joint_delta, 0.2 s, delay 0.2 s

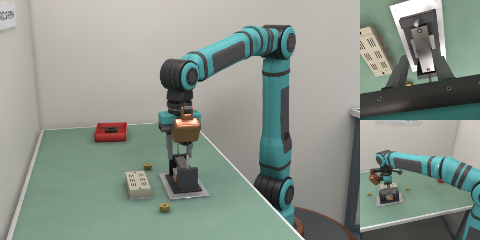R joints -43 0 101 0 80 -52, 496 401 957, 0 0 -100, -100 -8 0, 43. Camera 649 1530 1359, -13 -96 -26, -99 14 0

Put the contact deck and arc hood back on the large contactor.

R553580408500513447533
